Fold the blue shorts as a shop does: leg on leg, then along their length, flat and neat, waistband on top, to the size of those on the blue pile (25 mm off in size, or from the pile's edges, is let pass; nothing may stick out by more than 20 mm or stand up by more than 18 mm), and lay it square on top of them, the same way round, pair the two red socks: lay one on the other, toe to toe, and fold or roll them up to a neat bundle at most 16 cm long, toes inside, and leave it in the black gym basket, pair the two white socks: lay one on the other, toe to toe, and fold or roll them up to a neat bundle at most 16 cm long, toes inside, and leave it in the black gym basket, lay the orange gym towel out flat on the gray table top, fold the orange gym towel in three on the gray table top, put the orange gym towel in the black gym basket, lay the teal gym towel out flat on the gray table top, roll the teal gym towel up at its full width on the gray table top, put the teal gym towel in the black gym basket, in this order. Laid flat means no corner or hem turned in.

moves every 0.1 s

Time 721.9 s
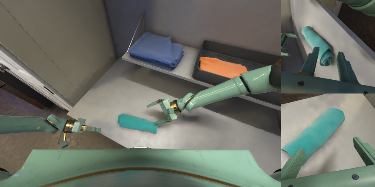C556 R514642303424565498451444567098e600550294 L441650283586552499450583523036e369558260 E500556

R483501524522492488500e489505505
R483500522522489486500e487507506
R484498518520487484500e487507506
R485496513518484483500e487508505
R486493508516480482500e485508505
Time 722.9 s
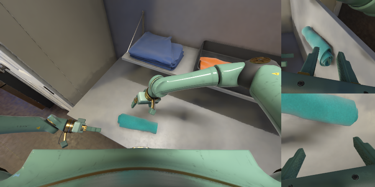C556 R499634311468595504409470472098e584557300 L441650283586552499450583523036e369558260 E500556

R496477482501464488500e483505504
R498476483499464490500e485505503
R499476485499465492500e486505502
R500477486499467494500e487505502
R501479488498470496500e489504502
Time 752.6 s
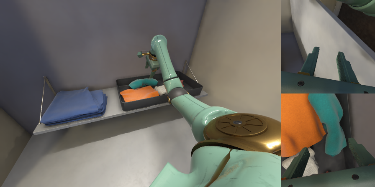C536 R513575411485590541470456585080e542575339 L418659225563552558448583483036e382567159 E457535

R499499500e464506495
R499500500500499499500e464503495
R495499496500500499500e466502493
R489499490501501499500e468505491
R484498485502502500500e466507487
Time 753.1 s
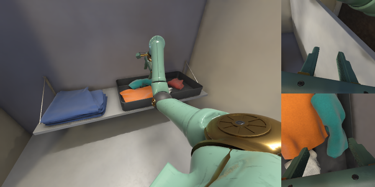C536 R510576408485590541471456585080e523578335 L418659225563552558448583483036e382567159 E457535

R479499481502502500500e462507483
R475499479502502500500e461506480
R473501477502503500500e462506478
R471501476502503500500e464506476
R469501476502504500500e467505475
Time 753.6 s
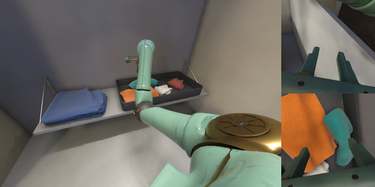C536 R496577396487588545476453585080e503582324 L418659225563552558448583483036e382567159 E457535

R469502477502505500500e471504475
R469503478501506500500e474504474
R471504480501506500500e477503475
R474504483501505500500e481502477
R477504485501504500500e485502481
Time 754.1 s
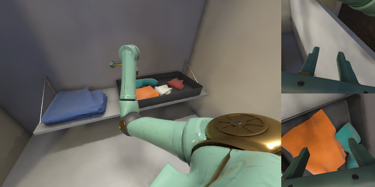C536 R480580385491587548485451586080e490585310 L418659225563552558448583483036e382567159 E457535

R480504488501504500500
R487502492
R494501496500501500500
R499500499
hold
hold
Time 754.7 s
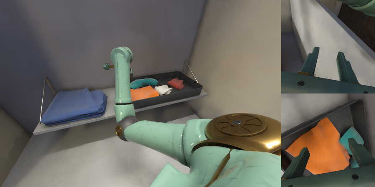C536 R475581382493587549488450586080e487586306 L418659225563552558448583483036e382567159 E457535

R504499501501497498500
R507499502501493497504
R508500503500491497500
R509500504500490496500
R510499504501489495500
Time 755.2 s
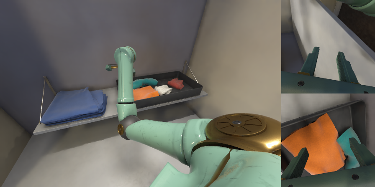C536 R479581384491587549474451583084e489586308 L418659225563552558448583483036e382567159 E457535

R511500505501488495504
R512500506500487495500
R512500506500486494503
R512500506501486494500
R513500507501485494503
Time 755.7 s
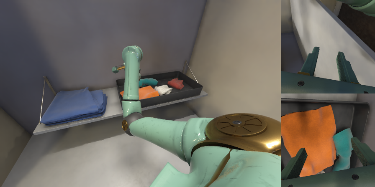C536 R485581387489587547449454572091e493586312 L418659225563552558448583483036e382567159 E457535

R513500508501484493500
R513501508501484493503e505497507
R513501508501484493500e502495506
R513500508501483493503e505496508
R514501509501483493500e508497510
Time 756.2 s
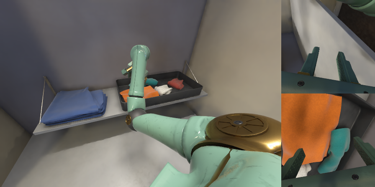C536 R492581391487588545423462551100e496585316 L418659225563552558448584483036e382567159 E457535

R514501510501483493500e507496509
R513502510501483492500e509497510
R513503511502483492504
R512505511502484492500
R512507511502484493500
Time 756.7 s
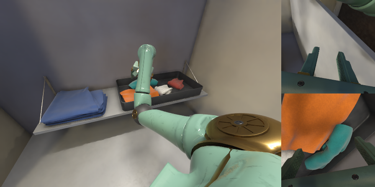C536 R499583397486590542406475522104e503584322 L418659225563552558448583483036e382567159 E457535

R511508511502484493500
R511509511502485493503
R510511511502486494500
R509510510502486494500
R509510510502487494500
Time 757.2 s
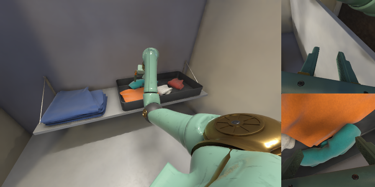C536 R505589403486590541401488493107e514587327 L418659225563552558448583483036e382567159 E457535

R508510510502488495500
R507510509501489495500
R506508508501490496503
R506507507501492496500
R505506506501493497500
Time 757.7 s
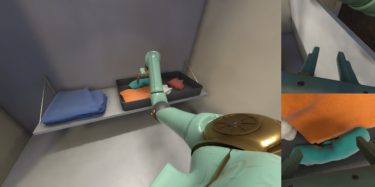C536 R508594409487591540404498473110e524588330 L418659225563552558448583483036e382567159 E457535

R502504504501495499500e512501502
R501501501
hold
hold
hold
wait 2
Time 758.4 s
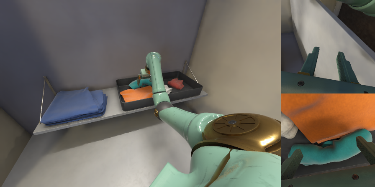C536 R509595410486591540405499469110e527588330 L418659225563552558448583483036e382567159 E457535

R500502500
R499504501
R499505502
R499504502
R498504501
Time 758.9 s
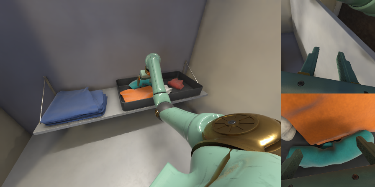C536 R508597410486591540405499469110e528589330 L418659225563552558448583483036e382567159 E457535

R498504501501501499500
R499505502
R499505502500500500500
R499504502
R499504502
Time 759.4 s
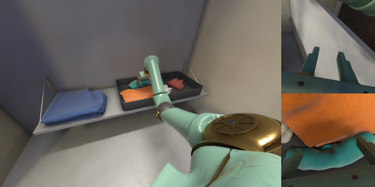C536 R507600412487591540405500469110e529589330 L418659225563552558448583483036e382567159 E457535

R498504502
R498504502
R499504502
R500504502
R500504503
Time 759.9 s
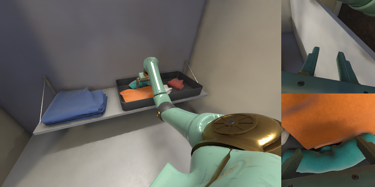C536 R507603413487591540405500469110e529589330 L418659225563552558448583483036e382567159 E457535

R499505503
R498504503
R499502504
R499501504
R499501504
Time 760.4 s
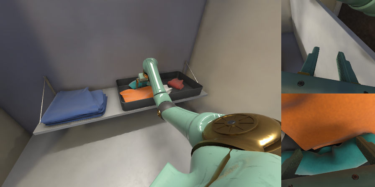C536 R506605415487591540405500469110e530588331 L418659225563552558448583483036e382567159 E457535

R498501505
R498500505
R498500505
R499500505
R499500505
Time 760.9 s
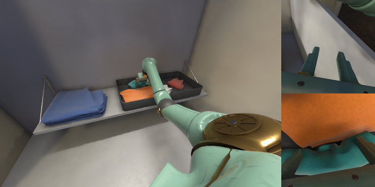C536 R505605418487591540405500469110e530586333 L418659225563552558448583483036e382567159 E457535

R498499505
R498499505
R499500505
R499500505
R499499505
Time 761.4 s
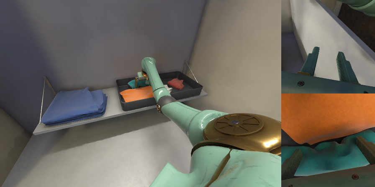C536 R504605421487591540405500469110e530583334 L418659225563552558448583483036e382567159 E457535

R499499505
R499499505
hold
hold
hold
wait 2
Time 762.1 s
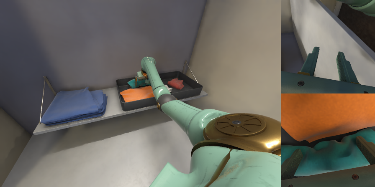C536 R504605423487591540405500469110e529581335 L418659225563552558448583483036e382567159 E457535

R502498493
R504496487
R505493485
R505490485
R504484486
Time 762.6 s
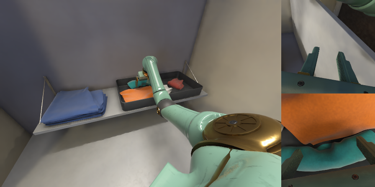C536 R506601416487590541405500469110e529586332 L418659225563552558448583483036e382567159 E457535

R504478486
R505475485
R506474484
R507473482
R507473481
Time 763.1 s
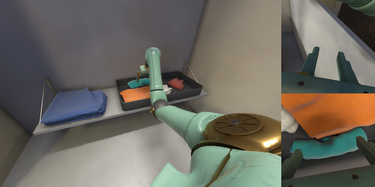C536 R509587407487590541405500470110e522586331 L418659225563552558448583483036e382567159 E457535

R508474480
R509477479e462487491
R511482477e455482487
R511487476e456480485
R512489475499499499500e464480486
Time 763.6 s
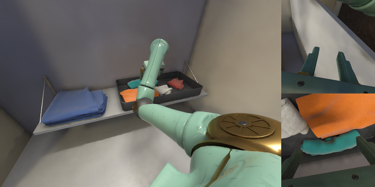C536 R514577395486590541405499470110e502579325 L418659225563552558448583483036e382567159 E457535

R513490475e471481488
R513492476e476483489
R513493477e481484491
R513494478e485486492
R512496479e488489493
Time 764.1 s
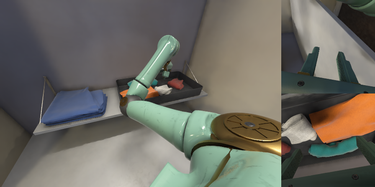C536 R521574382486590541405500469110e490570320 L418659225563552558448583483036e382567159 E457535

R511498481e490491494
R510499485e492492496
R506499491
hold
hold
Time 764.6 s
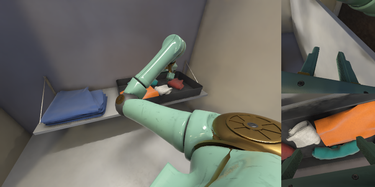C536 R524573377487591540405500469110e486566318 L418659225563552558448583483036e382567159 E457535

R500500500
hold
B495503500
B485507500
B476511500
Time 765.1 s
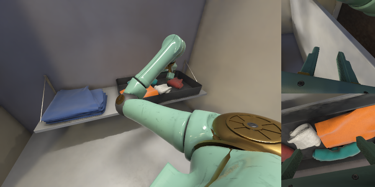C536 R524574377487591540405500469110e487566318 L418659225563552558448584482036e382567159 E457535

B468515500
B461518500
B457520500
B456521500
B458520500
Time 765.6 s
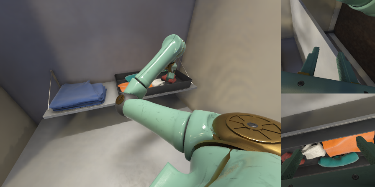C536 R524573377487591540405500469110e486566321 L418659225563552558448583483036e381567162 E457535

B461519500
B466516500
B474512500
B484507500
hold
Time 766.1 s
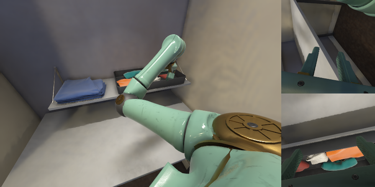C535 R524573377487590540405500469110e486567319 L418659226563551558448583483036e382567160 E457535

hold
hold
hold
hold
hold
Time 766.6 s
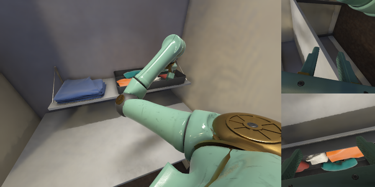C536 R524573377487591540405500469110e486566318 L418659225563552558448583483036e382567159 E457535

hold
hold
hold
hold
hold
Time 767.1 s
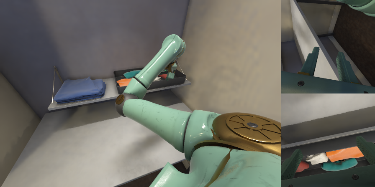C536 R524573377487591540405500469110e486566318 L418659225563552558448583483036e382567159 E457535

hold
hold
hold
hold
hold
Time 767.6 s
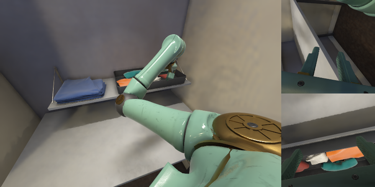C536 R524573377487591540405500469110e486566318 L418659225563552558448583483036e382567159 E457535

hold
hold
hold
hold
hold
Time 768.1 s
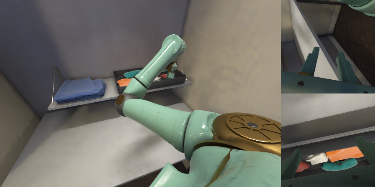C536 R524573377487591540405500469110e486566318 L418659225563552558448583483036e382567159 E457535

done
